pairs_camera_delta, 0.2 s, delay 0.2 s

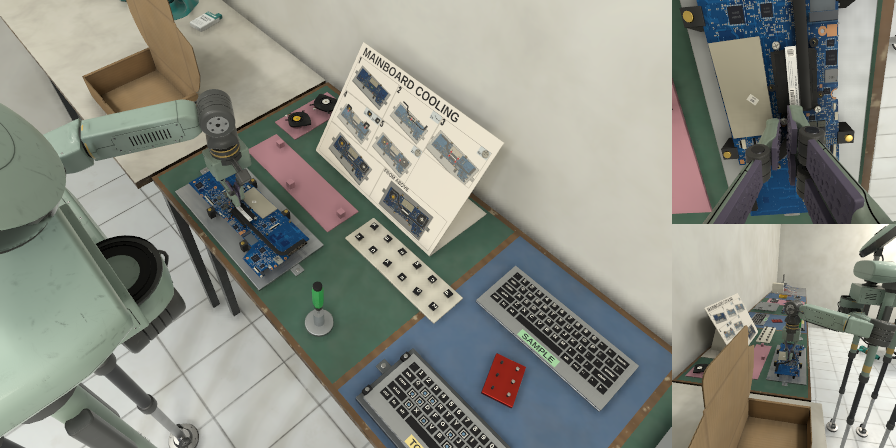R -230 -69 1184, 1 59 81, -82 47 -34, 5. Base. Camera 974, 0 -59 -81

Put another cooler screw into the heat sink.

position x=+1 y=+2 z=+2 rotation rx=+0.1 ry=-0.1 rz=+0.0 grip=-3
